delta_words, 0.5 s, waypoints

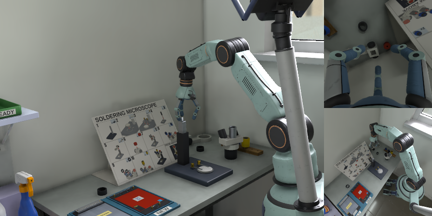R 90 505 1873, -6 100 3, -97 -6 23, 68, tips 0 -42 147, 36 21 147, -36 21 147. Base. Camera 673, -1 24 97, 100 4 0

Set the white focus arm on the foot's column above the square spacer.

R right 5 down 55 away 61 tipaway 1 cw 16 tipleft 1 open 1t500499500i501501500m500500500 B500500500
